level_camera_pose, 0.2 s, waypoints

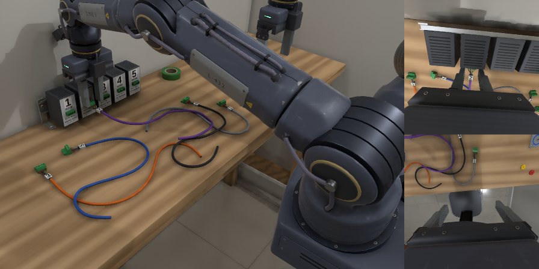R 187 351 814, 0 100 0, 63 0 78, 110. L -242 486 805, 0 100 0, 62 0 78, 30. Camera 558, 4 58 81, 100 -6 0
R547588454500600500563500578110 L439621451500600500562500578030

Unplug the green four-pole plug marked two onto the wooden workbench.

L439624452500600500562500578030
